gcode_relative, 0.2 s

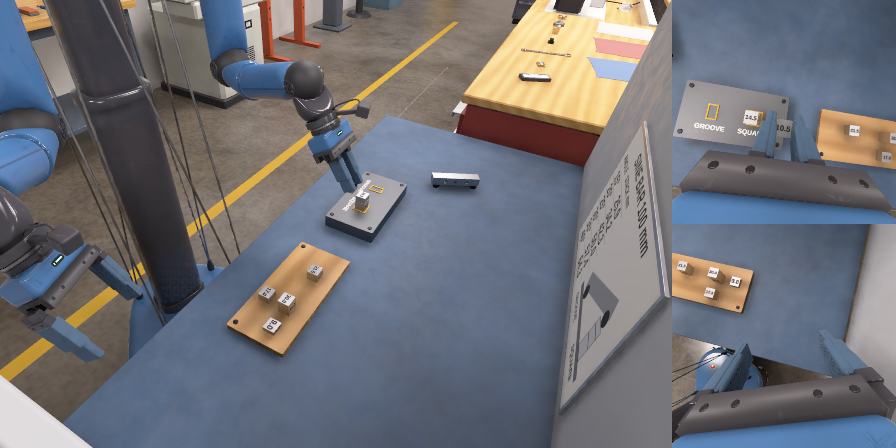R 504 -322 150, 44 27 -86, 59 -80 5, 94. L 519 180 134, 51 11 -85, 22 -98 0, 23. Base. Camera 937 -380 614, -48 59 -65, 75 66 4

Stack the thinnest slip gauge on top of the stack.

T2 G91 G1 X-2.3 Y38.6 Z-4.6 A0.0 B0.0 C0.0 S0.2
